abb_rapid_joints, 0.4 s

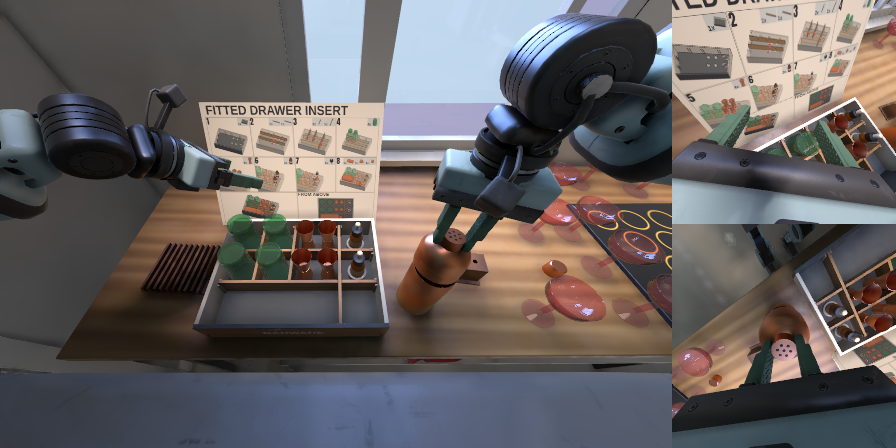R joints 125 47 -80 123 -70 98 99, 380 -174 220, -11 5 -99, 34 94 1, 30. L joints 133 61 -104 121 74 -44 -148, 548 192 206, 57 -44 -70, -60 -80 1, 90. Torso joints 397. Base. Head 0 52. Camera 193 0 494, 62 0 -79, 0 -100 0
T_ROB_R: MoveAbsJ [125.2,46.6,-79.9,123.4,-70.3,98.4,99.3], vmax, fine, tool0;
T_ROB_R: g_MoveTo 30.1;
T_ROB_L: MoveAbsJ [132.6,61.4,-103.7,121.3,74.2,-44.1,-148.1], vmax, fine, tool0;
T_ROB_L: g_MoveTo 90.2;
Set_torso [397.0];
Set_base [0.0,0.0,0.0];
Set_head [-0.1,51.9];

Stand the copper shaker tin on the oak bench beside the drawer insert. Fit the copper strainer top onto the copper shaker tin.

T_ROB_R: MoveAbsJ [123.9,46.2,-78.6,125.6,-72.1,99.2,87.6], vmax, fine, tool0;
T_ROB_R: g_MoveTo 0.0;
Set_base [0.0,0.1,0.0];
